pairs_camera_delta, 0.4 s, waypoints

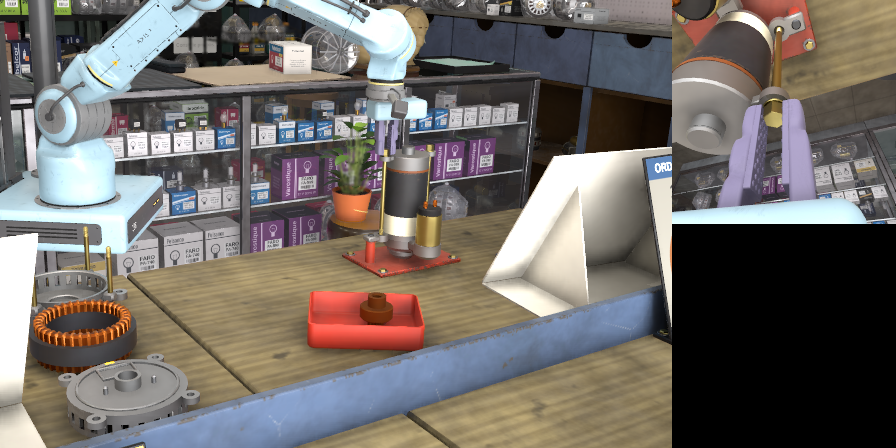R 84 -138 1500, -4 96 29, -91 9 -41, 12. Base. Camera 527, 3 -96 -29

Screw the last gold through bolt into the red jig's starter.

position x=+0 y=-1 z=+4 rotation rx=-1.8 ry=+41.8 rz=+13.1 grip=-12 | base forward=+0 left=+0 turn_left=+0.0
